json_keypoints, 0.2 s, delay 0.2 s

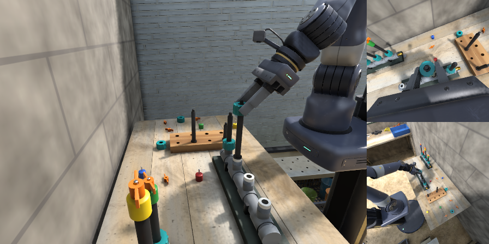R 448 184 237, 67 -6 -74, -8 -100 0, 37. Base. Camera 628 636 401, -7 -92 -39, -99 10 -4
{"arm": {"points": [367.4, 190.6, 325.9, 449.8, 212.0, 236.7, 445.2, 155.4, 237.0]}, "base": [0.0, 0.0, 0.000]}

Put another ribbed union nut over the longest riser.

{"arm": {"points": [366.7, 191.4, 279.4, 448.7, 208.2, 190.2, 444.8, 160.2, 190.5]}}
